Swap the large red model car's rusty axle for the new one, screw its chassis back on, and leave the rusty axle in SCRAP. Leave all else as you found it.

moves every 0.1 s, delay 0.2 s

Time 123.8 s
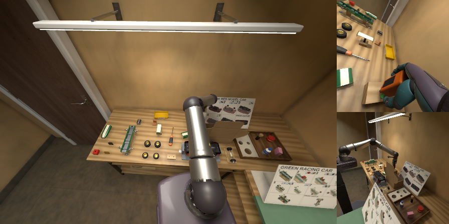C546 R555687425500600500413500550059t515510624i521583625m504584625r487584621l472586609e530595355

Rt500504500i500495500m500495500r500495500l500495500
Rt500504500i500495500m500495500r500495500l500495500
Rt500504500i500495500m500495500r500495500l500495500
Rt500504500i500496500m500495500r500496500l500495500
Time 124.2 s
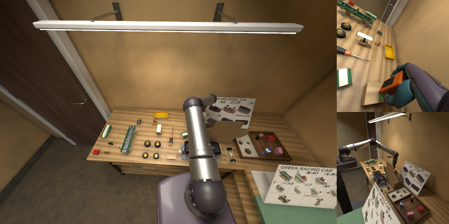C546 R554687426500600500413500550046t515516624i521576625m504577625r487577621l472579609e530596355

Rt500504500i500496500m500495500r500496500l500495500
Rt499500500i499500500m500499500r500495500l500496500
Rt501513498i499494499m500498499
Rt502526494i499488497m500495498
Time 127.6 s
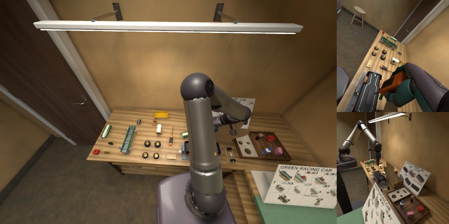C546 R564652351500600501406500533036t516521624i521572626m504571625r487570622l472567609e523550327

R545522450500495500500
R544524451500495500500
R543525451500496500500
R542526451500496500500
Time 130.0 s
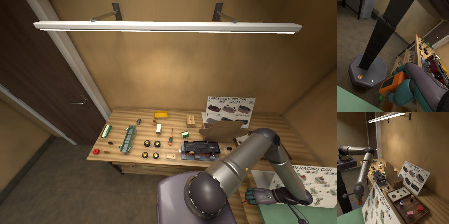C546 R628717270500600500400500507036t516521624i521572626m504571625r487570622l472567609e605610317

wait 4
R499499500
R499499501
hold
hold
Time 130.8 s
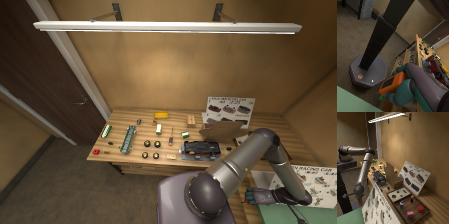C546 R628717270500600500400500507036t516521624i521572626m504571625r487570622l472567609e605610317

hold
hold
R507498499
R515498498
R521498498
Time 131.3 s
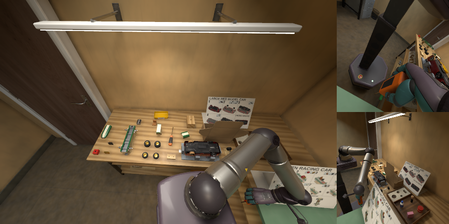C546 R628717270500600500400500507036t516521624i521572626m504571625r487570622l472567609e605610317

R520499498
R513499498t499533489i500481495m499490497r500494498
R507499499
hold
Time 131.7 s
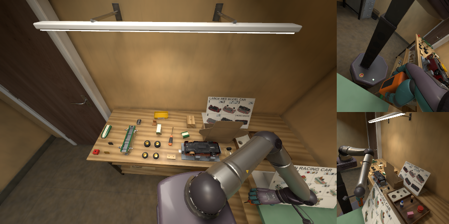C546 R634717270500600500400500507036t516521624i521572626m504572625r487570622l472567609e607612314

hold
hold
R489486500
R481473502
R477458509500502500500
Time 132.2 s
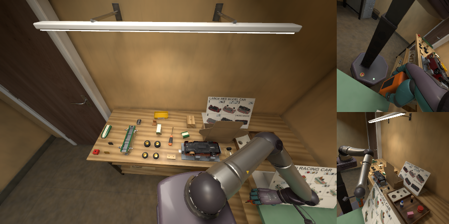C546 R636717270500600500400500507036t514521624i521571626m503572625r487570621l472567609e608613313

R480451519500504500500
R481449530500506500500
R479450539501507501500
R476453544501507501500t502533489i500482495m501490497
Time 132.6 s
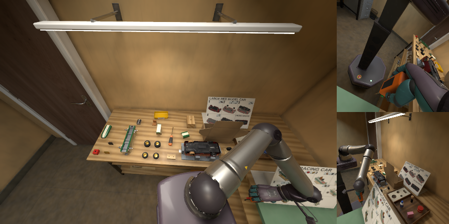C546 R630706272500600500400500509036t514521624i521571626m503572625r487570621l472567609e603603319

R475455547501507501500
R474457549500507501500
R474458550500507501500
R473459550500507501500
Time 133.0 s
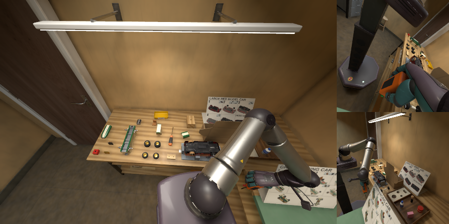C546 R622688289500600500402500518036t514521624i522571626m504572626r487570621l472567609e592589327

R473459550501507501500
R473459550501507500500
R473460551501507500500
R473462552500507500500
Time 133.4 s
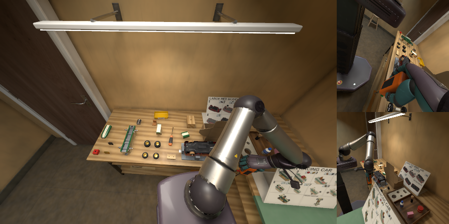C546 R613675306499600500403499526036t514521624i522571626m504572626r487570621l472567609e578577333

R472466553500507501500
R472472556501507501500
R472479558501507501500
R473487560501506501500e464493506
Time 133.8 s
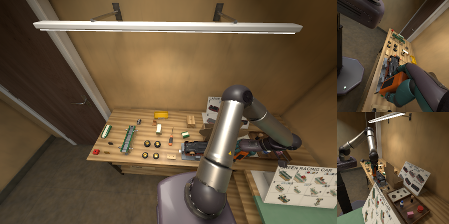C546 R606664321499600500405499533036t514521624i522571626m504572626r487570621l472567609e563566336

R474493558501506500500
R478498549501505500500
R484501537501504500500
R491501521t503533489r501495499
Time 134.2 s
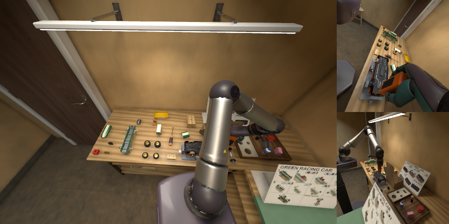C546 R596659344499600501408499540036t514521624i522571626m504572626r487570621l472567609e550562337

hold
R499499502501501500500
hold
hold
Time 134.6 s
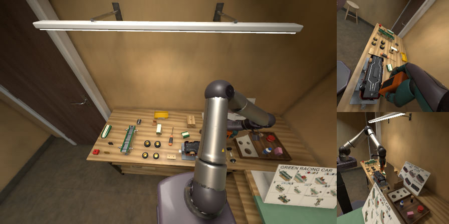C546 R593659352499600501410498543036t515521624i522571626m504572626r487570622l472567609e546563338

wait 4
R500498497
hold
hold
hold
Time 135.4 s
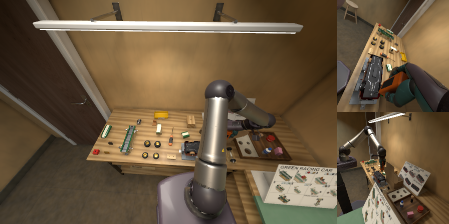C546 R593659352499600502410498543036t515521624i522571626m504572626r487570622l472567609e546563338

R499499499
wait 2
R500500496
R500502494
R500505493
R500507496
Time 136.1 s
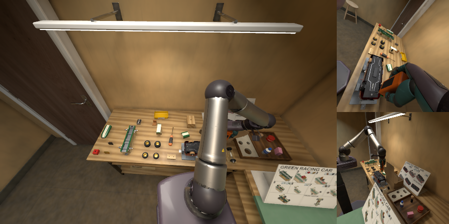C546 R593659351499600502410498543036t515521624i522571626m504572626r487570622l472567609e546563338

R500508498
R500508499
R500505499
hold
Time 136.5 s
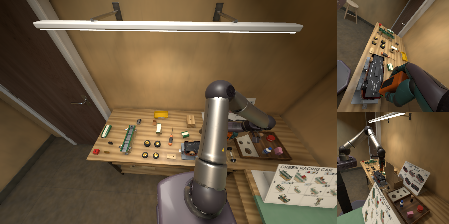C546 R593662350499600502410498543036t515521624i522571626m504572626r487570622l472567609e547564339

R499500498500500500500
hold
hold
R500499499
R500501499
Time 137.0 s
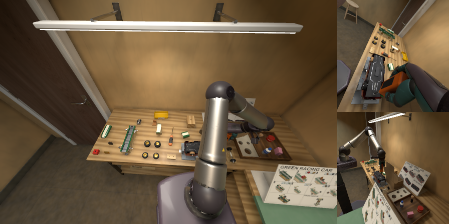C546 R593663350499600502410498543036t515521624i522571626m504572626r487570622l472567609e548565340

R500503499
R500505499
R500506499
R500507499
Rt503533489r501494498
hold
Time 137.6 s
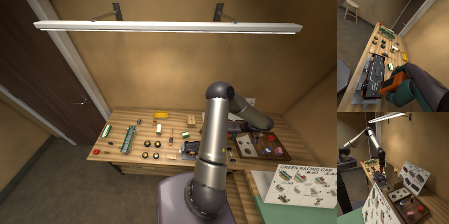C546 R594664350499600502410498543036t515521624i522571625m504572625r487570621l472567609e548565340

hold
hold
hold
hold
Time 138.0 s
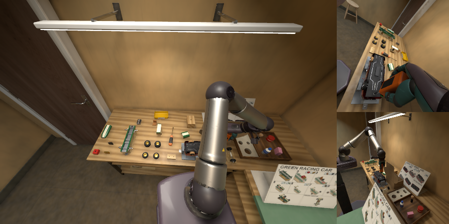C546 R594664350499600502410498543036t516520624i522571625m504571625r487569621l472567609e548565340

hold
hold
hold
hold
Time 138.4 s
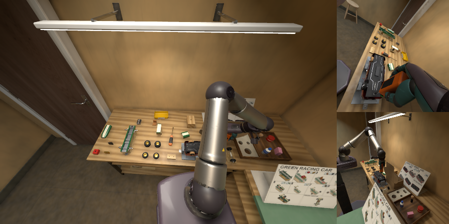C546 R594664350499600502410498543036t516520624i522571625m504571625r487569621l472567609e548565340

hold
R500504499i498481494r501496499
R500502499
R500500499
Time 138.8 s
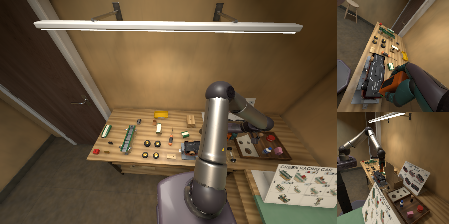C546 R594664350499600502410498543036t516520624i522571625m504571625r487569621l472567609e548565340

R500498499
R500496499
hold
hold
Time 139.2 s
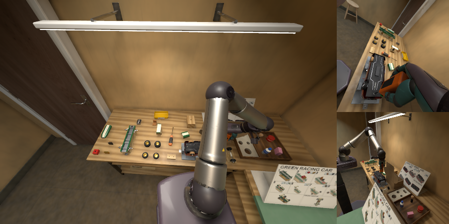C546 R593664350499600501410498543036t516520624i521571625m504571625r488570621l472567609e548565340

hold
hold
R499492498
R498485499
R489479499500501500500
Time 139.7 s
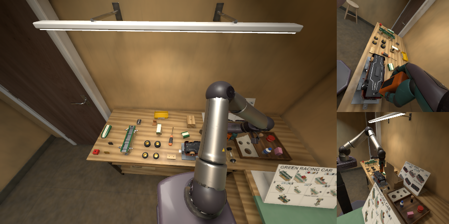C546 R593663350498600501410498543036t516520624i521571625m504571625r488570621l472567609e548565340

R476478500500502500500
R457483501500503500500
R442488502500504500500
R432494502500505500500t501533489i500481495
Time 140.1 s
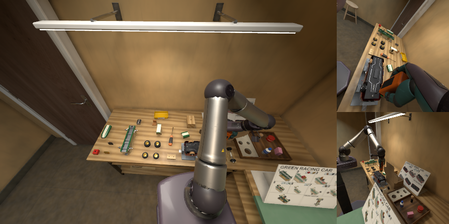C546 R590658350498600501410498544036t516520624i521571625m504571625r488570621l472567609e544561337

R429498502500505500500e447478476
R429501502500505500500
R429503502500505500500
R430505502500505500500
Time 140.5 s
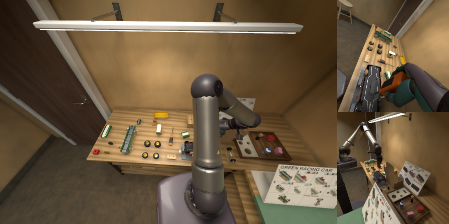C546 R570656352499600501413498549036t516520624i521571625m504571625r488570621l472567609e528552330

R433506501500505500500
R444506501500504501500
R458504501500503501500
R476502500
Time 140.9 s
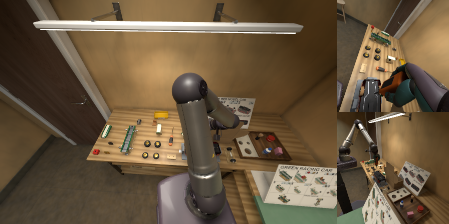C546 R547658353499600501416499554036t516520624i522571625m504571625r488570621l472567609e513546320

R490500500500501500500
hold
hold
hold
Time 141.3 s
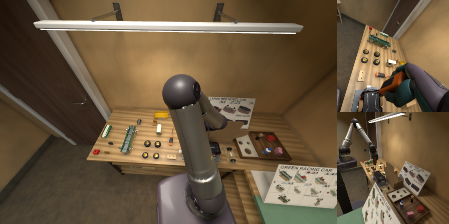C546 R536659354499600501417499556036t516520624i522571625m504571625r488570621l472567609e508544315

hold
Rt500533489r500496499
hold
hold
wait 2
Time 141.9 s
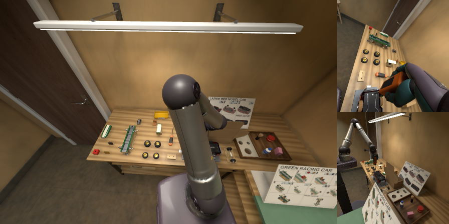C546 R536659354499600501417499556036t515521624i522571625m504571625r487570621l472567609e508544315

R501499499
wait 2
R501500498
R501502497
R501505497
R501507498
R501509498
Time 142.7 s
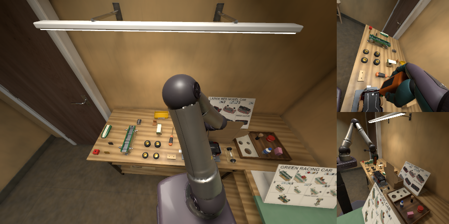C546 R536660353499600501417499556036t515521624i522571625m504572625r487570621l472567609e508544315

R501508498
R501506499
R501502499
hold
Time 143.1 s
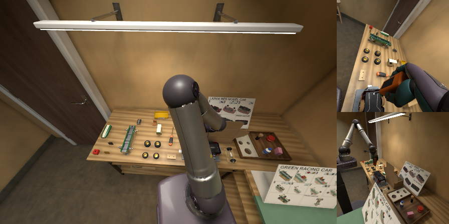C546 R536663353499600501417499556036t515521624i522571625m504572625r487570621l472567609e508546318

hold
R501502499
R500505499
R499508499
R499510499
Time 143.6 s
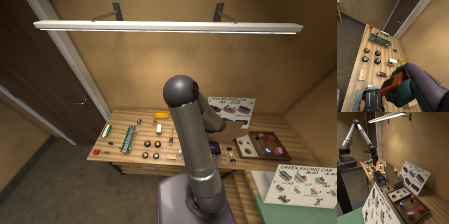C546 R536664353499600501417499556036t515521624i522571625m504572625r487570621l472567609e508547319

hold
hold
Rt503534489i499482495r501497500
hold
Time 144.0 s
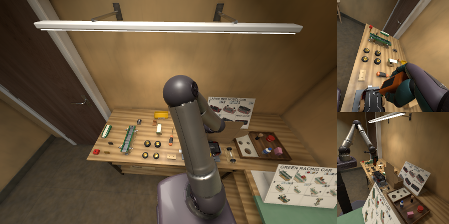C546 R535665354499600501417498556036t515520624i522571625m504571625r487570621l472567609e508548320

hold
hold
hold
hold
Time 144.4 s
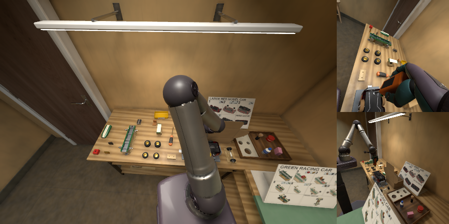C546 R535665354499600501417498556036t515521624i521571625m504571625r487570621l472567609e508548320

hold
hold
hold
hold
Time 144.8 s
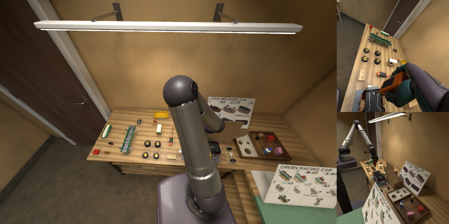C546 R535665353499600501417498556036t516521624i521571625m504571625r487570622l472567609e508548320

R502502498
R502498498
R503495499
R502493499
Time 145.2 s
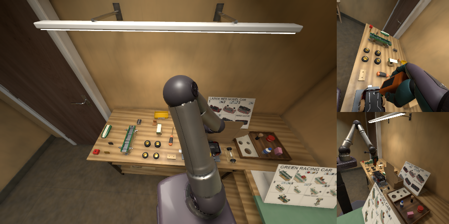C546 R535665353499600501417498556036t516521624i521571625m504571625r487570622l472567609e508548320

Rr500495499
hold
hold
hold
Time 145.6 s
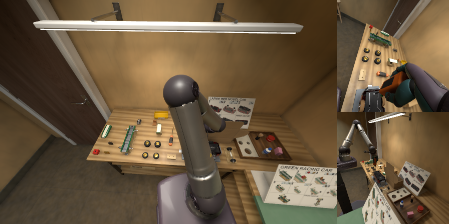C546 R536664353499600501417499556036t516521624i521572625m504572625r487570622l472567609e508547319

R501492499e497498495
R503484499500501500500
R510477498500504500500
R520473495500507500500
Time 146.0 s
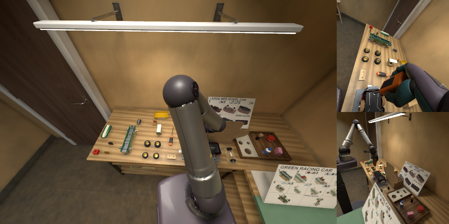C546 R536663353499600501417499556036t516521624i521572625m504572625r487570622l472567609e508546318

R537475491500511500500
R551479487500514500500
R560487483500516500500
R563494479500516500500
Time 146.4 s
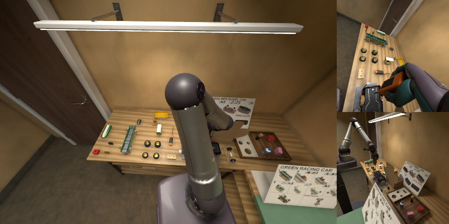C546 R543655351499600501423499563036t516521624i521572625m504572625r487570622l472567609e510542313

R562501474500517500500
R559507469500517500500
R555514465499517500500
R551520461499517499500e545522530
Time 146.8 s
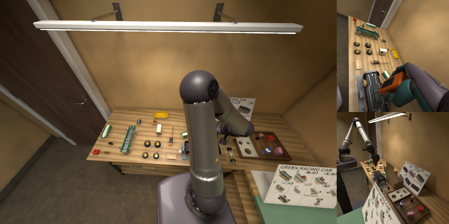C546 R564653344499600501436499577036t516521624i521572625m504572625r487570622l472567609e519543317

R546526459499517499500
R542531458500516499500
R539535459500516500500
R538539460500516500500
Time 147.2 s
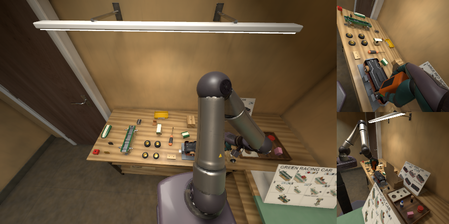C546 R580660332499600501453499588036t516521624i521572625m504572625r487570622l472567609e534549327

R536543464500517500500
R535547468500517499500
R532550473499517499500e559548508
R531553478499517499500t501534489m501489497r501495499e554551505
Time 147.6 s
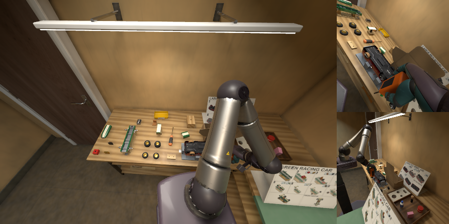C546 R593674319499600501470499595036t516521624i521572625m504572625r487570622l472567609e555560334

R529555481500517499500
R527557483500517499500
R523558484500517499500
R517558486500515500500
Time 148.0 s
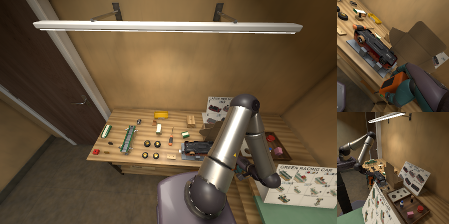C546 R603693312500600500490500599036t516521624i521571625m504571626r487570622l472567609e575576336

R510551490500511500500
R504542494
R501526498
hold
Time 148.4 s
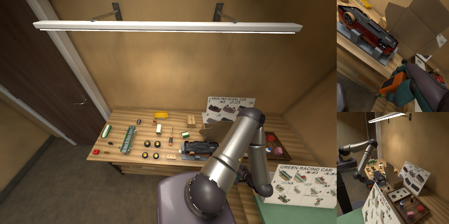C546 R609710308499600500505500600036t516521624i521571625m505571626r487570622l472567609e589593333

hold
hold
hold
hold
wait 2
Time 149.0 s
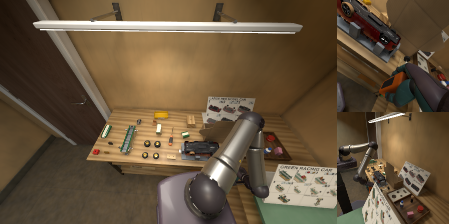C546 R609717307500600500507500600036t516521624i521571625m505571626r487570622l472567609e591599332

hold
R498498499
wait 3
R499498509
R500498518
R500498524e484495513
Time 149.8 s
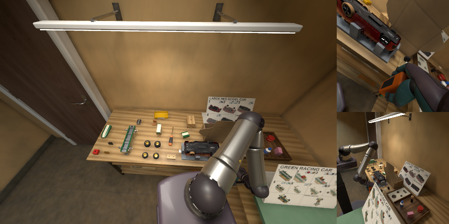C546 R609717307500600500507500600036t516521624i521571625m505571626r487570622l472567609e591599332

R500499524e485495512
R500499516
hold
hold
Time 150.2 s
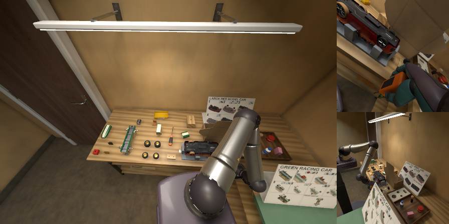C546 R609717314500600500507500600036t516520624i521571625m505571626r487570622l472567609e587597335

hold
hold
R499486490
R498473482500499499500
R496457482500493499500
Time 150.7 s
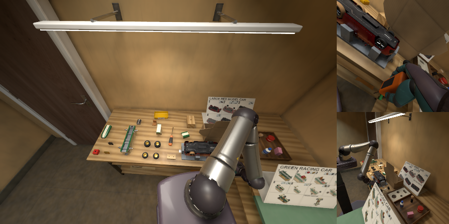C546 R610717316500600500507500600036t516520624i521571625m505571626r487570622l472567609e586597336

R494448490500487499500
R491441500501481500500
R488438507501479500500
R485437512500478500500e459455502
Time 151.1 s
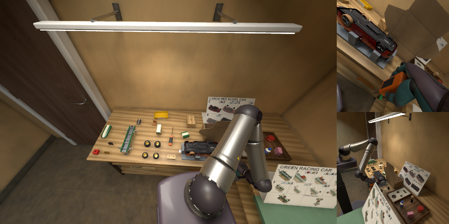C546 R609706312501600500501500600036t516520624i521571625m505571626r487570622l472567609e584589335

R484438517500477500500
R484440522500477500500
R484442526501477500500
R484444529501477500500
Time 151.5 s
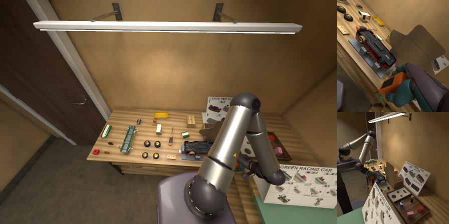C546 R605685315501600501476500597036t516520624i521571625m505571626r487570622l472567609e572573335

R484447533500477500500
R483456541500478500500
R483467549500478500500t500534489m499489496r501494498
R484482554501478500500
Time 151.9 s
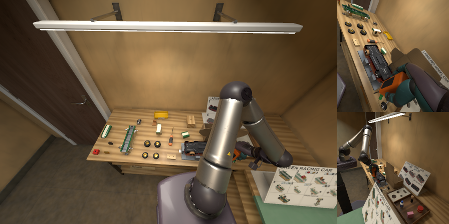C546 R600666325501600502451499587036t516520624i521571625m505571626r487570622l472567609e556560333

R486494555501479500500
R489502547501483500500e490513513
R492505535501487500500
R495503520
